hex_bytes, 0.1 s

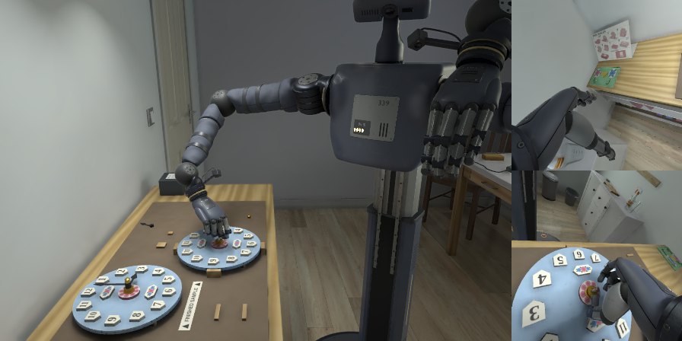R -128 541 1017, 6 100 5, 69 0 -72, 15, tips 17 26 106, 17 69 107, 6 43 74, -10 40 64, -22 40 58. L 273 151 513, 0 100 0, 66 0 75, 96, tips 15 12 123, 21 -106 124, 4 -106 125, -12 -107 122, -28 -104 102. Base. Camera 607, -1 30 95, 100 2 0

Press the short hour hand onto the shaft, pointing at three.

7FF8007E9800800800D788008008008008008008008008007FE80180C800800800800800800800800800000800800800800800800800800800800800800800800800800800800
